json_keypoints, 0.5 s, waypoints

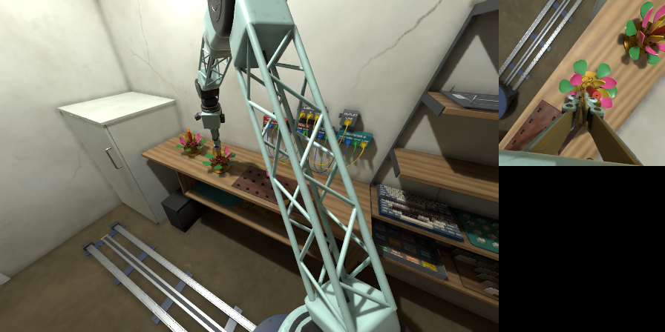R 924 68 187, 14 -6 -99, 94 -31 15, 2. Base. Head -20 37. Camera 62 181 682, 75 -27 -60, -34 -94 0
{"arm": {"points": [907.2, 74.8, 305.3, 914.2, 71.5, 185.0, 934.8, 64.6, 188.4]}, "base": [0.0, 0.0, 0.000], "head": [-0.344, 0.640]}

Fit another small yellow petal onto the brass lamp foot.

{"arm": {"points": [911.2, 78.4, 278.5, 920.8, 75.5, 158.5, 939.6, 69.5, 161.8]}, "base": [-0.1, 0.0, 0.000]}
